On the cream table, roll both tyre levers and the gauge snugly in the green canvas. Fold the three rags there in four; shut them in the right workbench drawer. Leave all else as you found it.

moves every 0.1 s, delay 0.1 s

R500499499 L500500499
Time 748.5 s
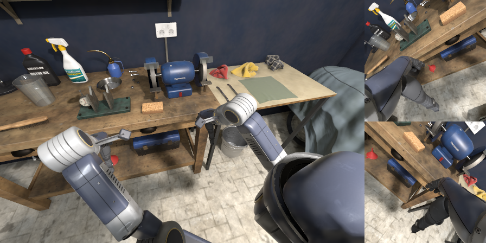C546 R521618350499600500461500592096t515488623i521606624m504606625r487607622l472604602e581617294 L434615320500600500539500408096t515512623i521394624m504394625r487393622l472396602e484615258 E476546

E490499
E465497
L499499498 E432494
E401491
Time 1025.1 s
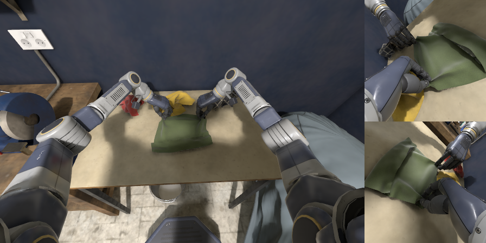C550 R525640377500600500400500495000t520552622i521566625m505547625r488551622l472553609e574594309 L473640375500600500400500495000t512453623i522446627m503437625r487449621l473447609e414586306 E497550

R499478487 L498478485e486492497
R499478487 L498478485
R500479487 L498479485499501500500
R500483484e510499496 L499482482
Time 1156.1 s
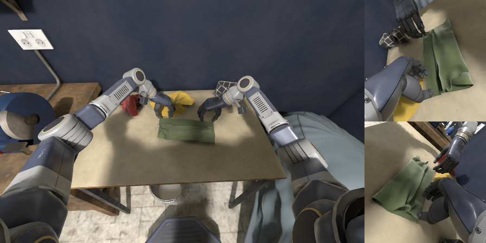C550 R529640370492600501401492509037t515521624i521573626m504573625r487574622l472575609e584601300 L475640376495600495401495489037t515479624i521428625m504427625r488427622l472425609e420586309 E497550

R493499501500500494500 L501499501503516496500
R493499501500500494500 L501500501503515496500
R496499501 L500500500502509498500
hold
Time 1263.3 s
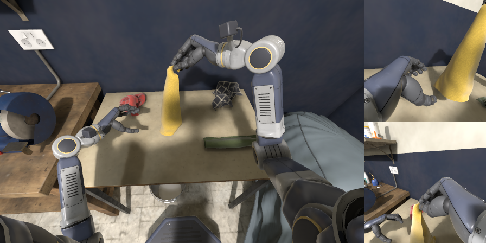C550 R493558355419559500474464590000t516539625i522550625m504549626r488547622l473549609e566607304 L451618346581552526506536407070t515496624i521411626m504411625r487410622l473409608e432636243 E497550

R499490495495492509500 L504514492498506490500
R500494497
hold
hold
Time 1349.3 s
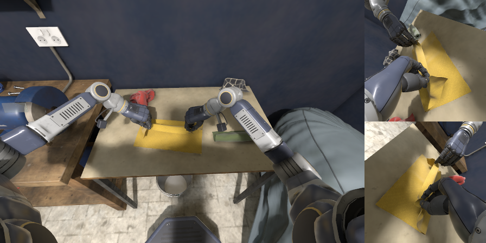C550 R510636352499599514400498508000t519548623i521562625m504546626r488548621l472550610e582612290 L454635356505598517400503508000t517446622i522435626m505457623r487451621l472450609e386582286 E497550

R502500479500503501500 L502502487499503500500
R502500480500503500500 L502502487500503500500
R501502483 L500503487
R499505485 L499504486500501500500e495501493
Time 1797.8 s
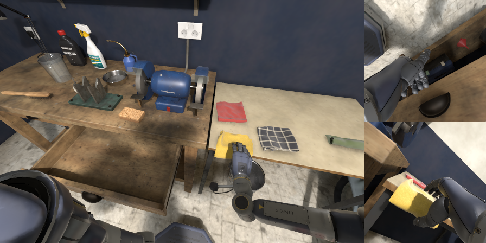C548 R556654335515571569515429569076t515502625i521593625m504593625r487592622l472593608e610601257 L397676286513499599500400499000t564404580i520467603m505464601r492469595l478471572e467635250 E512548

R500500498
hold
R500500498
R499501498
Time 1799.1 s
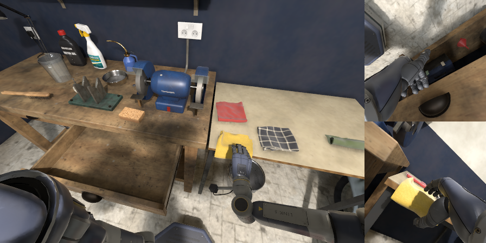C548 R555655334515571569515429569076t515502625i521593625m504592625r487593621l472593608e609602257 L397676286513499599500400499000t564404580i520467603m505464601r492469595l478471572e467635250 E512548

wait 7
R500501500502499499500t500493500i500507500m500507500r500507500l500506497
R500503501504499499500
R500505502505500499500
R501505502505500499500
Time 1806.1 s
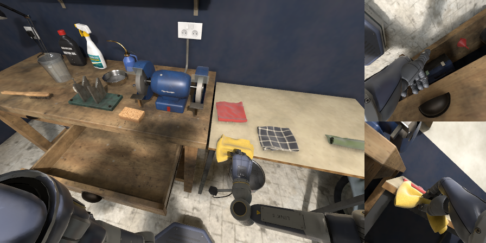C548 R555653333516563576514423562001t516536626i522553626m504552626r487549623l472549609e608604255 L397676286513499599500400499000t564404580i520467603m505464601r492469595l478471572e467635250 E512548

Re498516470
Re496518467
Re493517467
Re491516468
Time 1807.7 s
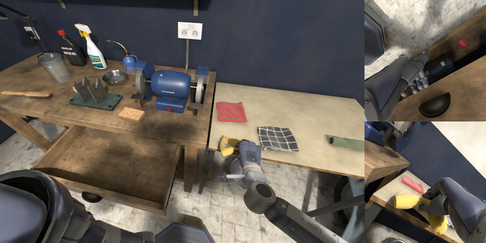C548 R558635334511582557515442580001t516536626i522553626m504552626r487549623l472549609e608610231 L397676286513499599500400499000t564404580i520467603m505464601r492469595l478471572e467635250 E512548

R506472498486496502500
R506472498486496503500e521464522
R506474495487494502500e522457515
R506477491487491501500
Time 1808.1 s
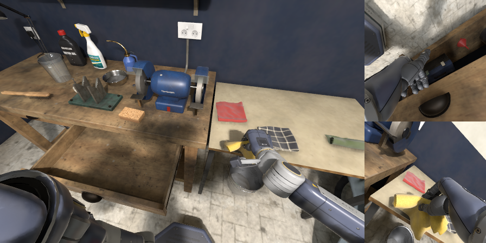C548 R562622332504593537508463592001t516536626i522553626m504552626r487549623l472549609e618594238 L397676286513499599500400499000t564404580i520467603m505464601r492469595l478471572e466635250 E512548

R506478488487489500500
R507478487488489500500
R507479487488489500500
R507479488487489500500 L499500500
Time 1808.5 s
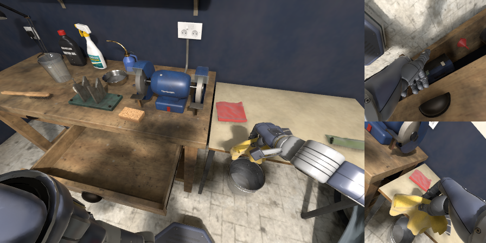C548 R565613326500598520491480598001t516536626i522553626m504552626r487549623l472549609e624571237 L397676286513499599500400499000t564404580i520467603m505464601r492469595l478471572e466635250 E512548

R503484491491492501500e502470494
R500493496496497501500e501494497
Re501501500
hold
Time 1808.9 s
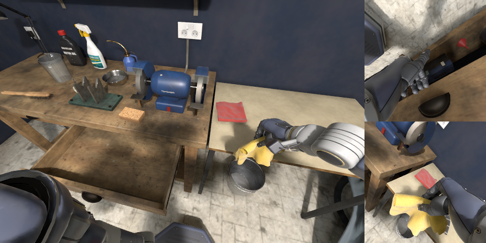C548 R565610324498599514486486598001t516536626i522553626m504552626r487549623l472549609e625563235 L397676286513499599500400499000t564404580i520467603m505464601r492469595l478471572e466635250 E512548

hold
hold
hold
hold
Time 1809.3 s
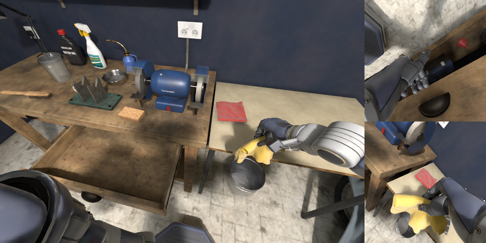C548 R565610324498599514487486598001t516536626i522553626m504552626r487549623l472549609e625563235 L397675286513499599500400499000t564404580i520467603m505464601r492469595l478471572e467635250 E512548

hold
hold
hold
hold
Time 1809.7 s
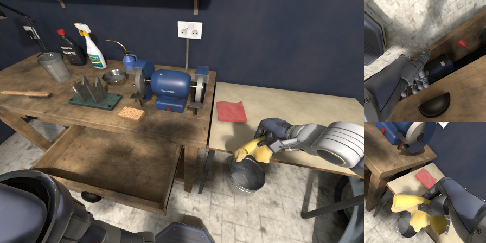C548 R565610324498599514487486598001t516536626i522553626m504552626r487549623l472549609e625563235 L397675286513499599500400499000t564404580i520467603m505464601r492469595l478471572e466635250 E512548

hold
hold
hold
hold
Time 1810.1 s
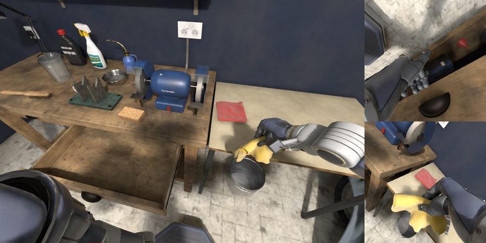C548 R565610324498599514487486598001t516536626i522553626m504552626r487549623l472549609e625563235 L397675286513499599500400499000t564404580i520467603m505464601r492469595l478471572e466635250 E512548

hold
hold
hold
hold
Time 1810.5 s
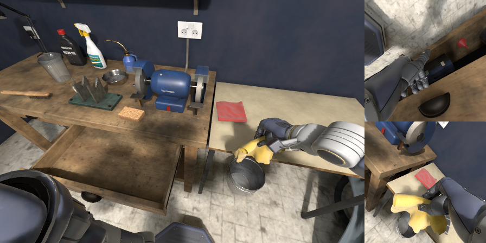C548 R565610324498599514487486598001t516536626i522553626m504552626r487549623l472549609e625563235 L397675286513499599500400499000t564404580i520467603m505464601r492469595l478471572e466635250 E512548

hold
hold
hold
hold
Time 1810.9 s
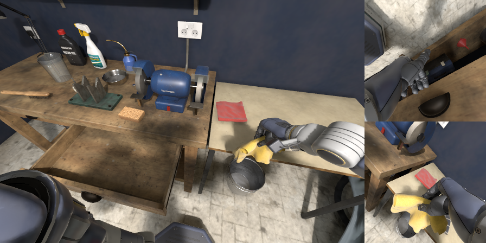C548 R565610324498599514487486598001t516536626i522553626m504552626r487549623l472549609e625563235 L397675286513499599500400499000t564404580i520467603m505464601r492469595l478471572e466635250 E512548

hold
hold
hold
hold
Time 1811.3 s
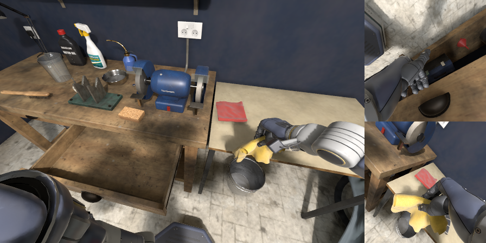C548 R565610324498599514487486598001t516536626i522553626m504552626r487549623l472549609e625563235 L397675286513499599500400499000t564404580i520467603m505464601r492469595l478471572e466635250 E512548

R502501493499493500500
R505504487498487499500
R506504486499486499500
R506504486499486500500e499498480
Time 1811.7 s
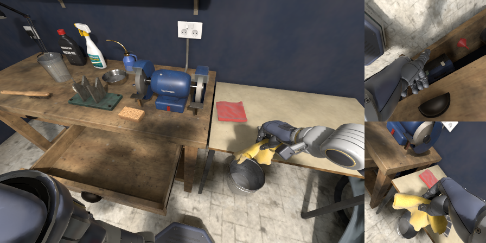C548 R567611320497599512470488595001t516536626i522553626m504552626r487549623l472549609e625562228 L397676286513499599500400499000t564404580i520467603m505464601r492469595l478471572e466635250 E512548

R506504486498485500500e499499482
R505504487498485499500e499504485
R505505487499485499500e498508487
R506504487499485499500
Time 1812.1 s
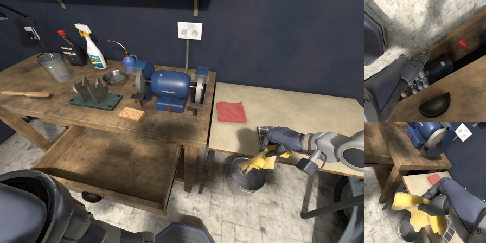C548 R570614314495600509450490586001t516536626i522553626m504552626r487549623l472549609e624565221 L397676286513499599500400499000t564404580i520467603m505464601r492469595l478471572e466635250 E512548

R506504486498486499500
R505504486498485500500
R505504487499485500500
R505504487499485499500
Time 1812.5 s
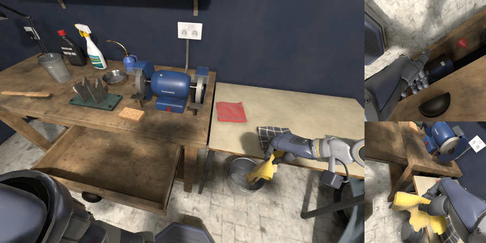C548 R572616308494600506432492573001t517536626i522553626m504552626r487549623l472549609e623570217 L397676286513499599500400499000t564404580i520467603m505464601r492469595l478471572e466635250 E512548

R505507487499485499500
R504509488499486499500e499507499
R504510489499486499500e499506502
R504511489499485499500e499508503
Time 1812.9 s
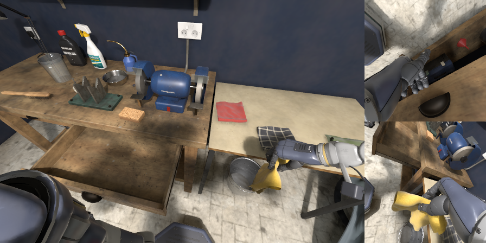C548 R574620304495600504419494559001t517536626i522553626m504552626r487549623l472549609e622574216 L397676286513499599500400499000t564404580i520467603m505464601r492469595l478471572e466635250 E512548

R504511489499485499500e499508504
R504511489499485499500e500506504
R504510489500485499500e500504503
R503510488500486499500e500503502
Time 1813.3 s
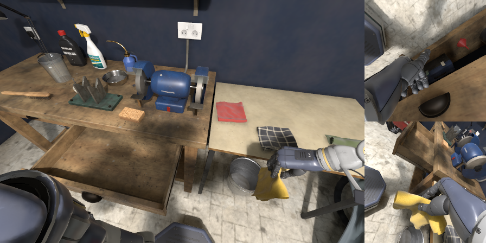C548 R577625299495600502407495536001t517536626i522553626m504552626r487549623l472549609e622577217 L397676286513499599500400499000t564404580i520467603m505464601r492469595l478471572e466635250 E512548

R503511488499486499500
R504510490499486499500
R502505494500491499500
R500501497
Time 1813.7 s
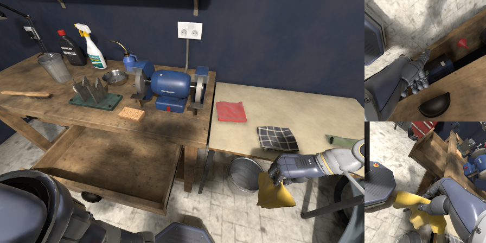C548 R578629295496600501402496521001t517537626i522553626m504552626r487549623l472549609e622579219 L397676286513499599500400499000t564404580i520467603m505464601r492469595l478471572e466635250 E512548

hold
hold
hold
hold
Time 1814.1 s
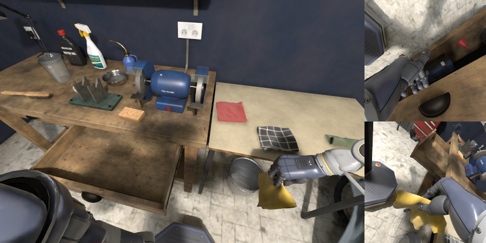C548 R578629295496600501402496521001t517537626i522553626m504552626r487549623l472549609e622578219 L397676286513499599500400499000t564404580i520467603m505464601r492469595l478471572e466635250 E512548

B500506500
B500516500
R497499500 B500528500
B500539500
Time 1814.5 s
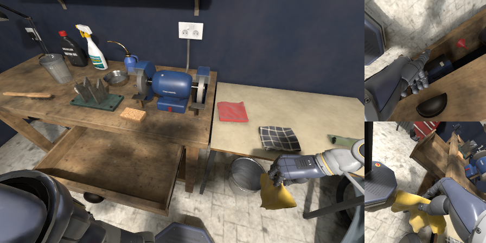C548 R577629296496600501402496521001t517537626i522553626m504552626r487549623l472549609e623578219 L396676287512499599500400499000t564404580i520467603m505464601r492469595l478471572e467635250 E512548

B500548500
B500555500
B500561501
B499564501
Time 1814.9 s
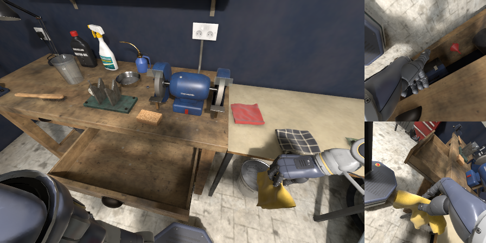C548 R578629295496600501402496521001t517537626i522553626m504552626r487549623l472549609e625578218 L396676286513499599500400499000t564404580i520467603m505464601r492469595l478471572e469635250 E512548

B499564500
B500563500
B500561500
B500556500
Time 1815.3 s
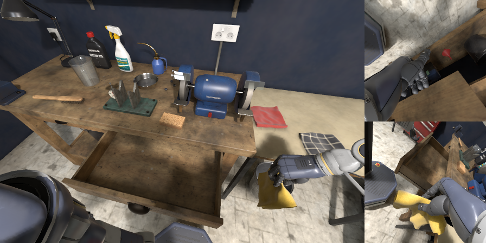C548 R578629295497600501402496521001t517537626i522553626m504552626r487549623l472549609e622579219 L397676286513499599500400499000t564404580i520467603m505464601r492469595l478471572e467635250 E512548

B500548500
B500539500
B500529500
B500517500
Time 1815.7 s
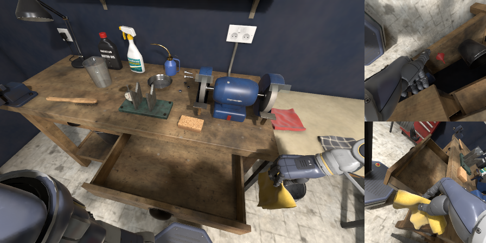C548 R579629295497600501402497521001t517537626i522553626m504552626r487549623l472549609e624578218 L398676286513499599500400500000t564404580i520467603m505464601r492469595l478471572e469635250 E512548

B500506500
hold
hold
hold
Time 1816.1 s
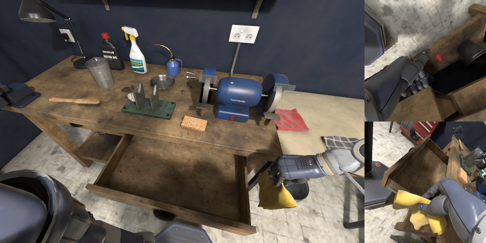C548 R578629295496600501402496521001t517537626i522553626m504552626r487549623l472549609e621578219 L397676286513499599500400499000t564404580i520467603m505464601r492469595l478471572e466635250 E512548

hold
hold
hold
hold
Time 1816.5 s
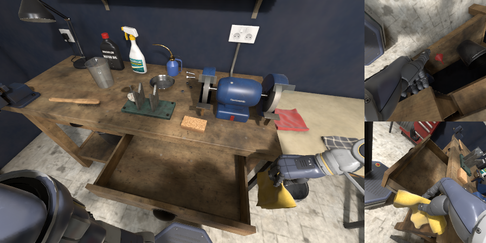C548 R578629295497600501402496521001t517537626i522553626m504552626r487549623l472549609e622578219 L397676286513499599500400499000t564404580i520467603m505464601r492469595l478471572e467635250 E512548

hold
hold
E490507
E466521
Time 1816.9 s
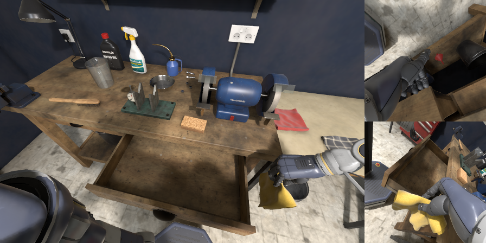C549 R577629297496600501402496519001t517537626i522553626m504552626r487549623l472549609e622578222 L396676284510499599500400499000t564404580i520467603m505464601r492469595l478471572e466635250 E511549

E439537
E425545
E434540
hold
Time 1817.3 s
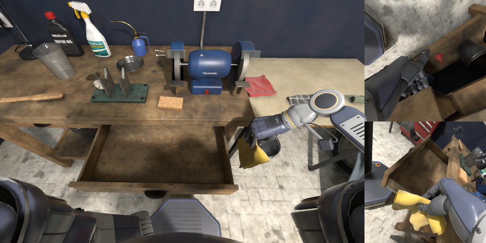C558 R557626318496600500400496493001t517537626i522553626m504552626r487549623l472549609e621576256 L386673258484499599500400499000t564404580i520467603m505464601r492469595l478471572e462632243 E496558

hold
hold
hold
hold
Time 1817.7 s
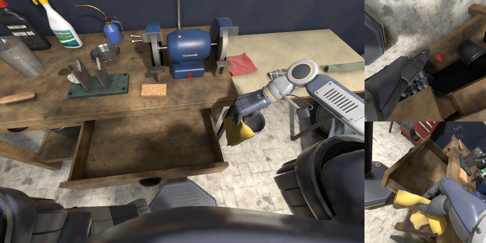C560 R552625322496600500401496486001t517537626i522553626m504552626r487549623l472549609e619575265 L384672252478499598500400499000t564404580i520467603m505464601r492469595l478471572e462632241 E492560

hold
hold
hold
hold
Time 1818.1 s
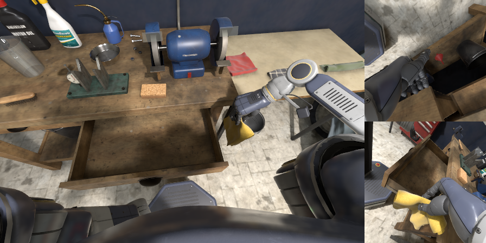C560 R552625322496600500401496486001t517537626i522553626m504552626r487549623l472549609e619575265 L384672252478499598500400499000t564404580i520467603m505464601r492469595l478471572e462632241 E492560

hold
hold
hold
hold
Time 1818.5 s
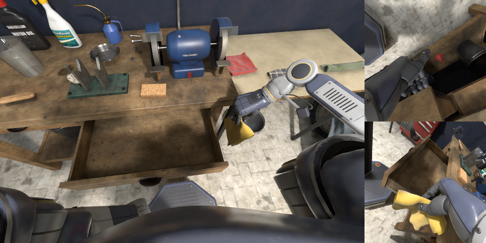C560 R552625322496600500401496486001t517537626i522553626m504552626r487549623l472549609e619575265 L384672252478499598500400499000t564404580i520467603m505464601r492469595l478471572e462632241 E492560

hold
hold
R497506499500500499500
R494513499
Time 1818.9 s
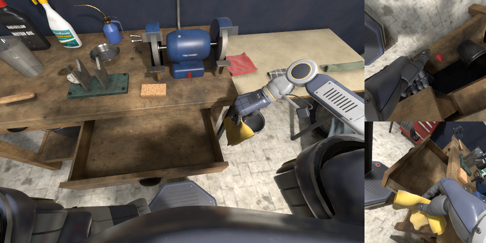C560 R551626322497600500401497486001t517537626i522553626m504552626r487549623l472549609e619575265 L384672252478499598500400499000t564404580i520467603m505464601r492469595l478471572e462632241 E492560

R493516500501500499500
R493515500501500498500
R493515499
R493514499500500498500e498503506
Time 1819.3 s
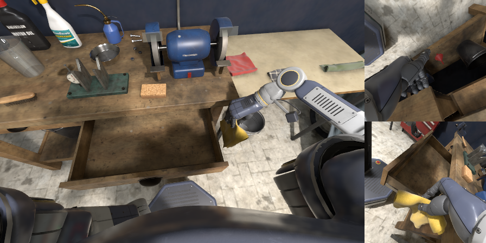C560 R548633322499600500401499486001t517537626i522553626m504552626r487549623l472549609e618579267 L384672252478499598500400499000t564404580i520467603m505464601r492469595l478471572e462632241 E492560

R489513498501501497500e498500508
R485510497501500496500
R483509497501500495500
R482509497501500495500
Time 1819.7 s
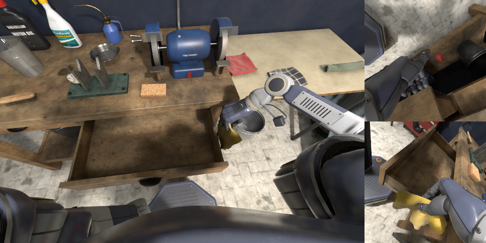C560 R543639322505600501401505487001t517537626i522553626m504552626r487549623l472549609e617579272 L384672252478499598500400499000t564404580i520467603m505464601r492469595l478471572e462632241 E492560

R482509497501500496500
R483508497501500496500
R482507496501500495500
R480506496502500494500e491493525
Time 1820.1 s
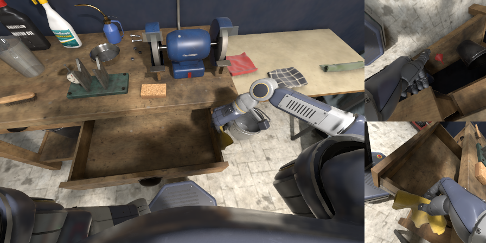C560 R535643321512599501402512487001t517536626i522553626m504552626r487549623l472549609e614579280 L384672252478499598500400499000t564404580i520467603m505464601r492469595l478471572e462632241 E492560

R478505496502500493500e489493528
R478504496501500493500e486496529
R479505496501500493500
R479506496502500494500
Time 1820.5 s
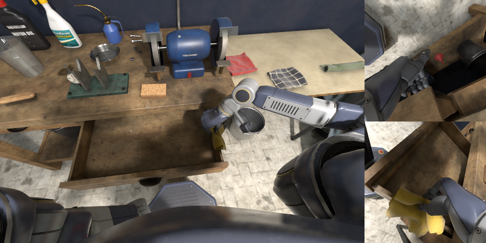C560 R526645319524597503404524487001t517537626i522553626m504552626r487549623l472549609e608577292 L384672252478499598500400499000t564404580i520467603m505464601r492469595l478471572e462632241 E492560

R480508496502500494500
R480510496501500494500
R481510497501500495500
R483510497501500495500
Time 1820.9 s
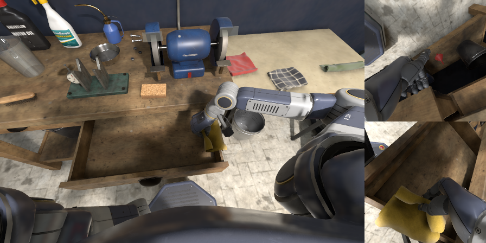C560 R518649318531595504406532487001t517536626i522553626m504552626r487549623l472549609e599578303 L384672251478499598500400499000t564404580i520467603m505464601r492469595l478471572e462632241 E492560

R489506498
hold
hold
hold
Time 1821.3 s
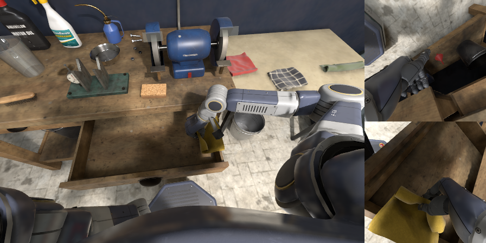C560 R516651318534594505407534488001t517537626i522553626m504552626r487549623l472549609e596579306 L384672251478499598500400499000t564404580i520467603m505464601r492469595l478471572e462632241 E492560

hold
R495505498500500498500
R490510498500500497500
R488511498501500497500e484503512
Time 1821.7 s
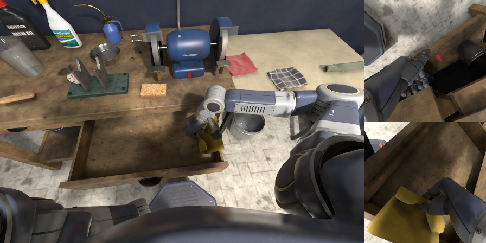C560 R514653318536593504408536488001t517537626i522553626m504552626r487549623l472549609e593581308 L384672252478499598500400499000t564404580i520467603m505464601r492469595l478471572e462632241 E492560

R488511498501500497500e484502512
R489511498501500497500
R488511497500500497500
R485510497501500498500
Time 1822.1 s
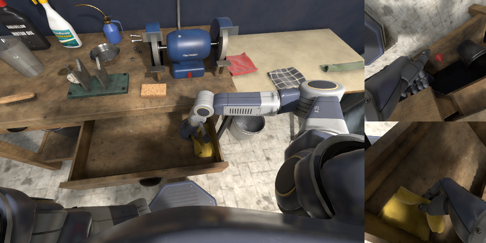C560 R509658317540591505409541488001t517537626i522553626m504552626r487549623l472549609e586582313 L385672251478499598500400499000t564404580i520467603m505464601r492469595l478471572e462632241 E492560

R483508496501500499500
R482508496500500499500
R481508497500500498500
R481508497
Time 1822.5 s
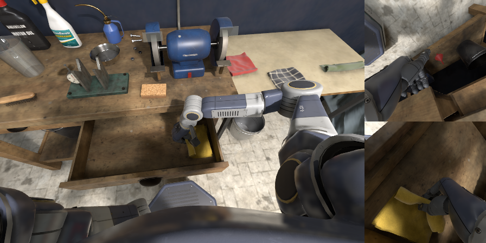C560 R501662316543590505411543488001t517537626i522553626m504552626r487549623l472549609e577586317 L385672251478499598500400499000t564404580i520467603m505464601r492469595l478471572e462632241 E492560

R480508497501500499500
R478505496
R476503496e475502507
R475502496
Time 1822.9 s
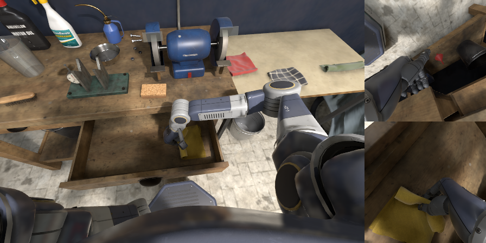C560 R491665315544590506411544488001t517536626i522553626m504552626r487549623l472549609e566588320 L385672251478499598500400499000t564404580i520467603m505464601r492469595l478471572e462632241 E492560

R475501496
R475502496
R475503496
R475503496
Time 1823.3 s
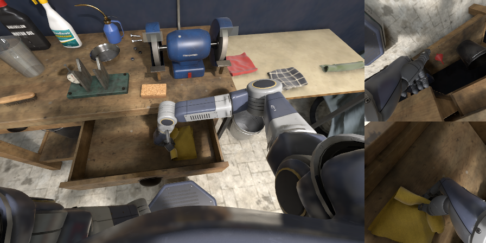C560 R479665313544590506411545488002t517536626i522553626m504553626r487549623l472549609e555590321 L385673252478499598500400499000t564404580i520467603m505464601r492469595l478471572e462632241 E492560

R474503495
R472502495500500502500e473502500
R469501495e473500500
R467501495500500503500e472501498
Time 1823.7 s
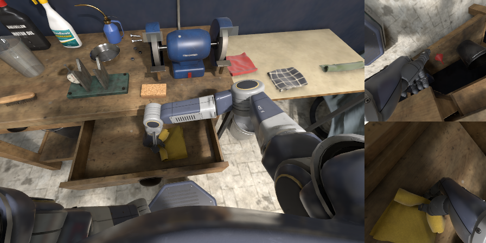C560 R468665312543590506411544488002t516536626i522553627m504553626r487549623l472549609e543590322 L385672252478499598500400499000t564404580i520467603m505464601r492469595l478471572e462632241 E492560

R467501495500501503500e473502496
R468502495500501503500e473501495
R468502495500500503500
R467501495500500503500
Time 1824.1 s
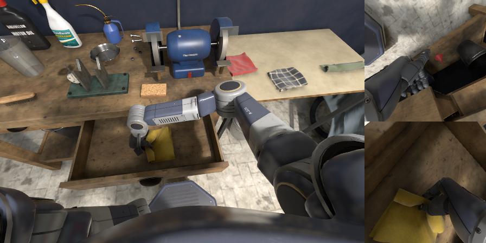C560 R453666310541591505410541489002t516536626i522553627m504553627r487549623l472549609e530590320 L385672252478499598500400499000t564404580i520467603m505464601r492469595l478471572e462632241 E492560

R467501495500500503500
R467502495500500503500
R468502496500500504500
R468502496e473497488
